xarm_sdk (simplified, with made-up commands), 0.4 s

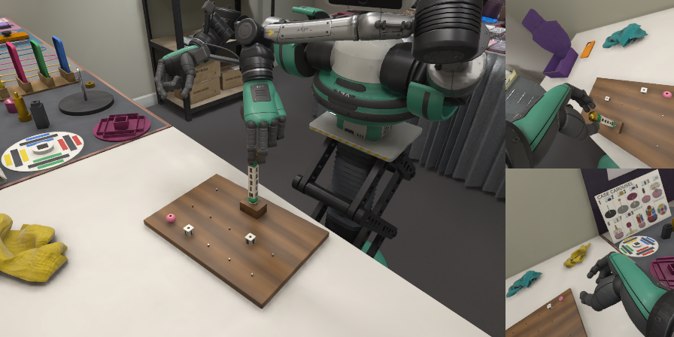R 492 -227 216, 54 61 -57, 75 -66 1, 18, tips 15 24 124, 15 70 125, 7 43 75, -10 40 66, -21 39 60. L 491 30 168, 1 -1 -100, -58 -82 0, 27, tips 15 -26 124, 24 -68 126, 7 -68 125, -10 -40 66, -21 -39 59. Camera 932 464 557, -58 -58 -57, -70 71 0
right.set_servo_cartesian([491.8, -226.8, 216.1, 178.8, -55.1, 49.9])
right.set_gripper_position(156)
right.move_thumb(14.8, 23.9, 123.9)
right.move_index(15.3, 69.5, 125.4)
right.move_middle(6.7, 43.4, 74.6)
right.move_ring(-10.0, 40.0, 65.8)
right.move_little(-21.4, 39.3, 59.5)
left.set_servo_cartesian([491.4, 30.3, 168.0, 179.9, -1.0, -35.3])
left.set_gripper_position(240)
left.move_thumb(14.8, -26.0, 124.5)
left.move_index(23.7, -68.2, 125.9)
left.move_middle(6.7, -68.0, 125.3)
left.move_ring(-9.9, -40.0, 65.6)
left.move_little(-21.3, -39.2, 59.2)

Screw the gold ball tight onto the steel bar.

right.set_servo_cartesian([492.2, -226.7, 216.3, 178.8, -55.1, 50.0])
right.set_gripper_position(160)
right.move_thumb(15.0, 23.9, 124.0)
right.move_index(14.9, 69.1, 125.4)
right.move_middle(6.7, 43.5, 74.7)
right.move_ring(-10.0, 40.1, 65.3)
right.move_little(-20.7, 39.3, 59.7)
left.set_servo_cartesian([490.7, 29.1, 168.4, 179.8, -0.2, 10.5])
left.set_gripper_position(141)
left.move_thumb(14.8, -31.0, 124.5)
left.move_index(23.7, -61.2, 125.9)
left.move_middle(6.7, -63.0, 125.3)
left.move_ring(-9.9, -40.1, 65.8)
left.move_little(-21.6, -38.9, 58.5)
